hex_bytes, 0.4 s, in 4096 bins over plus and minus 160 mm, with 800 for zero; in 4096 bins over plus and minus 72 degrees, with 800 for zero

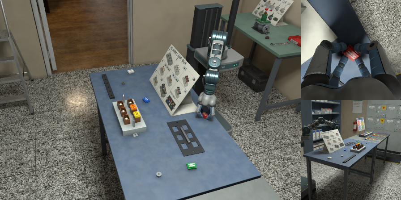R 363 1026 1242, 1 100 0, 48 -1 -88, 41, tips 0 -29 159, 25 0 158, 0 31 159, -24 0 158. Base. Camera 1045, 2 60 80, 100 -3 0

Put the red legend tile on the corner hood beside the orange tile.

81D7EE791800800800D8780082A7F17F18007E78007E37EA8168007E7800800800
